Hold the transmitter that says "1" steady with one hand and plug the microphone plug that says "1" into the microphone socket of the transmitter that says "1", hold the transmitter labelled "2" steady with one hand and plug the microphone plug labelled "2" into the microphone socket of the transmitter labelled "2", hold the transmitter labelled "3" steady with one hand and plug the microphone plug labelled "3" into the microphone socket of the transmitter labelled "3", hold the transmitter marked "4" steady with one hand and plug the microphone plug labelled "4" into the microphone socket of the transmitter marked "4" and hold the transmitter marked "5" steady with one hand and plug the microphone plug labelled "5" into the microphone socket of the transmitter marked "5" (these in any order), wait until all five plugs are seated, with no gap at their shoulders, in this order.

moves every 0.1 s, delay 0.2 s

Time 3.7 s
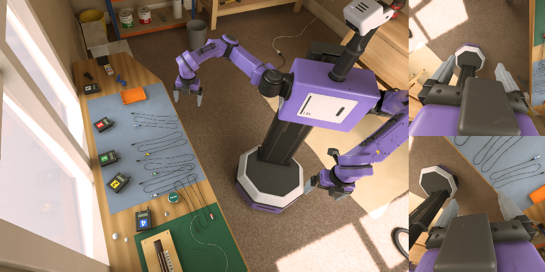C556 R487710436500600500402500520094e532681502 L608702326500600500402500520094e674635376

hold
R500497500 L500497500
R500491500e500491500 L500491500e500491500
R500482500e500482500 L500482500e500482500
R501473500e500474500 L500473500e500474500
R501468500e500470500 L501468500e500472501
R501469500e500470500 L501469500e500473501
R500472500e500473500 L501472500e500474501
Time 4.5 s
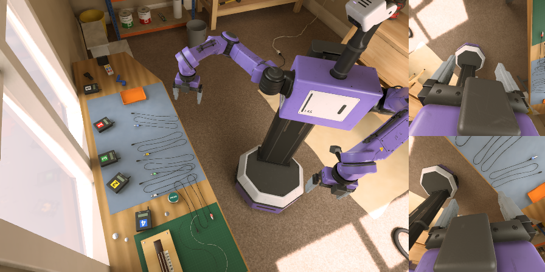C556 R487704436500600500402500520094e532676502 L608697326500600500402500520094e674630376

R500475500e500475500 L500476500e500476500
R500476500e500476500 L500476500e500476500
R500480500e500479501 L500480500e500477499
R500487500e500486501 L500488500e500482499
R500495500
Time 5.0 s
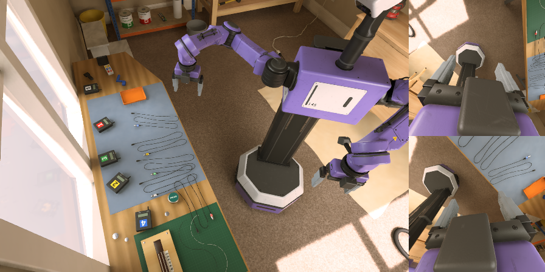C556 R487692436500600500402500520094e532663502 L608684326500600500402500520094e674619377

hold
hold
L500499500
hold
L501500500500500500487
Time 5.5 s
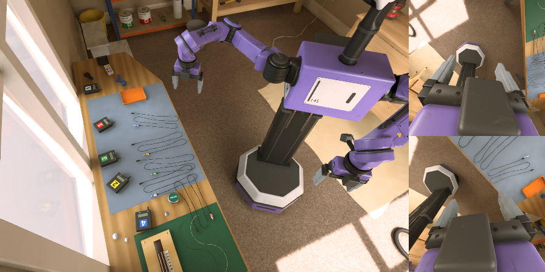C556 R487689436500600500402500520094e532660502 L608681326500600500402500520094e674614376

L507511496500496500500
L513525491500490500500
L521540485500485500500
L525548482500484500500
L528553480500484500500
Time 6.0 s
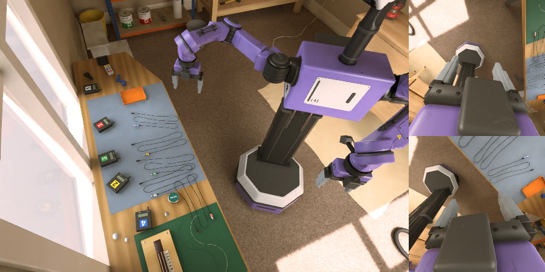C556 R487689436500600500402500520094e532660502 L610685325500600500401500515081e675614376

L528555480500484500500
L528554480499484500500e505516483
L527554481499484500500
L527554481499484500500
L528555480500484500500
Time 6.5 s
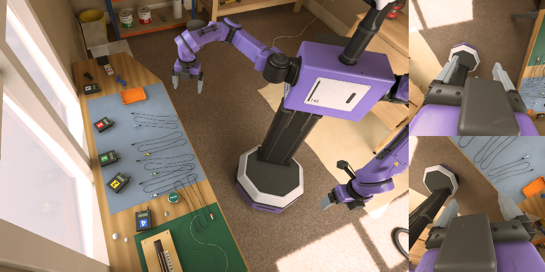C556 R487689436500600500402500520094e532660502 L621707317500600501400500491081e676619370

L528555480500483500500
L528554480499484500500
L527554480499484500500
L527554481499484500500
L524549483499484500500
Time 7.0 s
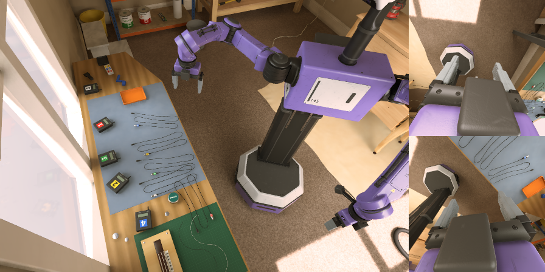C556 R487689436500600500402500520094e532660502 L633732308500600501406500466081e677630362

L520541485499484500500
L513526490499488501500
hold
hold
hold
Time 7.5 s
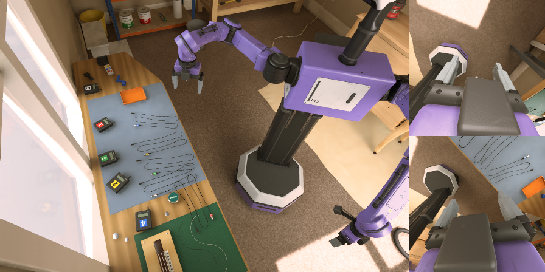C556 R487689436500600500402500520094e532660502 L643752301500600500417500445081e677644356

hold
hold
R502501498500500499500
R506504494499499496500
R514510487499497491500
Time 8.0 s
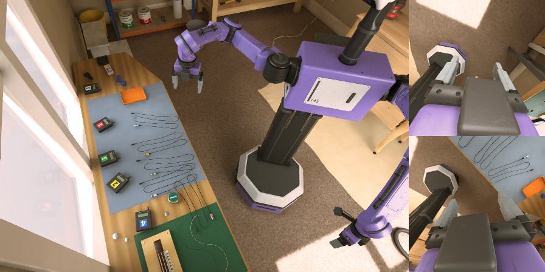C556 R487689436500600500402500520094e532660502 L643753300500600500418499443081e677644356

R524517478498495486500
R535524470498494479500
R547528463498493473500
R560529459498494466500
R573527457498495459500e478496474
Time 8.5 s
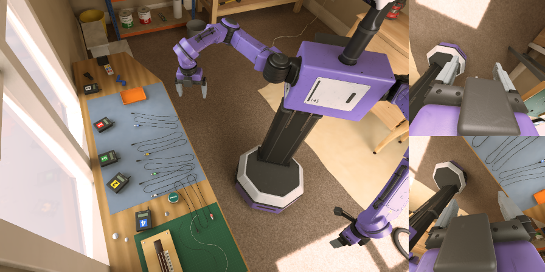C556 R494694429515599498402515516094e529659500 L643753301500600500418499443081e677644356

R584522453498497452500e476498470
R592511446496499447500e474502464
R591497437491502446500e474510461
R582482430485505451500
R569471426480509458500
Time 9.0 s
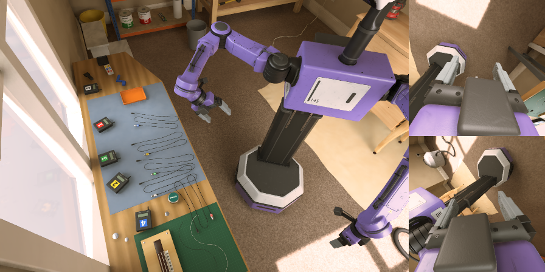C556 R526705409570571498429570507094e519659488 L643753300500600500418499443081e677644356

R559464423478513465500
R551463422479517470500
R545466422482520474500
R540474423487523479500
R536484425492524486500
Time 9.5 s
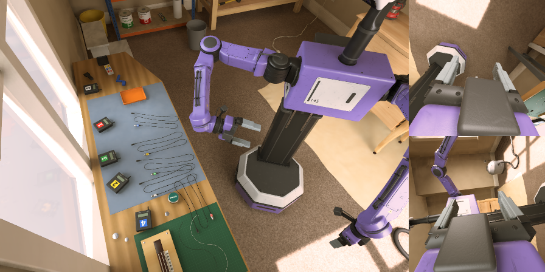C556 R555695380596518480480598490094e510665471 L643753300500600500418499443081e677644356

R534497428497525493500
R533510434502525501500e496497457 Le501500500
R531524442506523509500e497493458
R528535452509521517500e501485460 Le500500500
R525547464512517524500e503483462
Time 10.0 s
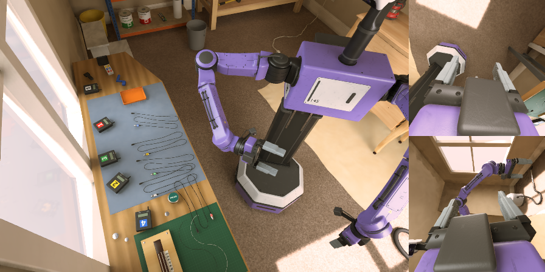C556 R573688344584490446498598479094e506668451 L643753300500600500418499443081e677644356

R520555477514514530500e505478464 L500500500
R513561489517509535500e506476467
R506564502518505537500e509474468
R496562512519502538500e511473471
R489560523520499538500e512470474
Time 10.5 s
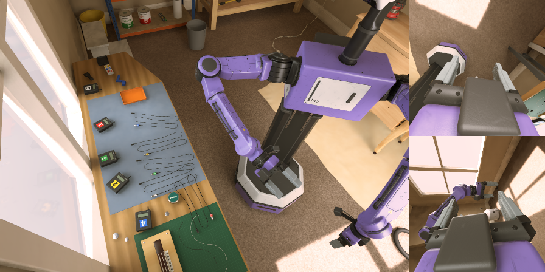C556 R584708329566528430461592500094e507660433 L643753300500600500418499443081e677644356

R481553530521496538500e513470477
R474546535521495536500e514471480
R470537538522494533500e514472483
R468529539521494529500e514474486
R469521537520494526500e513476488
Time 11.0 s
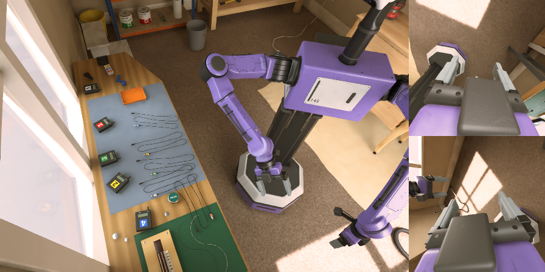C556 R578733338536576446418553520094e512648423 L643753300500600500418499443081e677644356

R470515535518495522500
R474510530516496518500
R478506525513497514500
R483503519510497511500
R489501513506498507500
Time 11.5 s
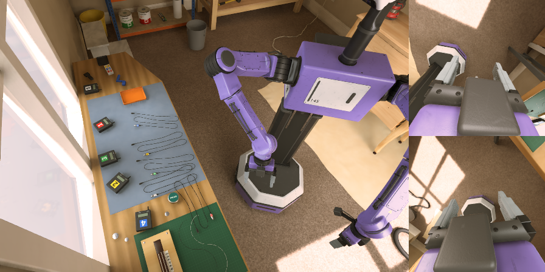C556 R565743354506596473403513522094e517639418 L643753300500600500418499443081e677644356

R494500507504499504500e502498498
hold
hold
hold
R515503492499498500460
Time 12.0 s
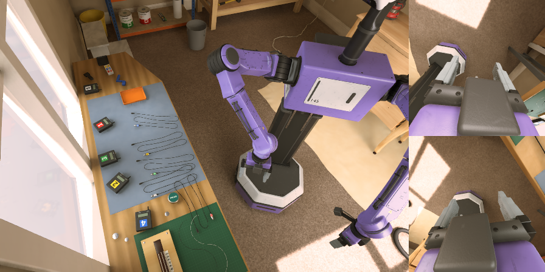C556 R560744360497599483402500520094e519636417 L643753300500600500418499443081e677644356

R531506485499496500460
R547510478500494500463
R555511474500494500500
R559512472500494500500
R560512472499494500500
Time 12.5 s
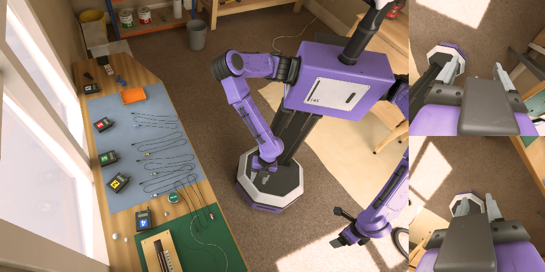C556 R568746356497598483401500517039e524636408 L643753301500600500418499443081e677644356

R560513474499493499500
R560512474499494499500
R559512473500494499500
R558512473500494499500
R552511475499493499500
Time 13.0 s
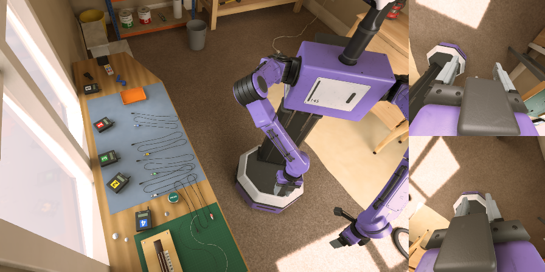C556 R594752344498598483400499507039e542642388 L643753300500600500418499443081e677644356

R543509480499494499500
R526504488499496500500
R512501494
hold
hold
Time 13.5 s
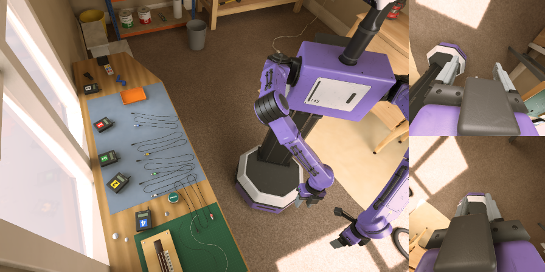C556 R615756334500599483400500499039e559650378 L644753300500600500418499443081e677644356

hold
hold
R500500500
B500500497
B500500489
B500500476
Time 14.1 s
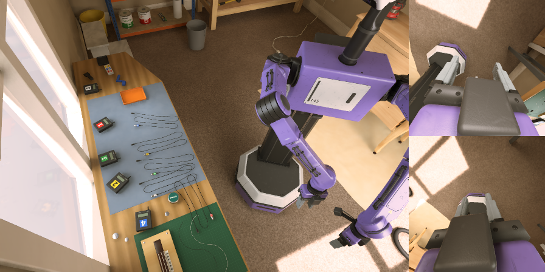C556 R616756334500598483400500498039e559650378 L643753300500600500418499443081e677644356

B500500461
R498500501 L498500500 B500500449
L497500501 B500500438
R498500501 B500500430
L499499501 B500500423
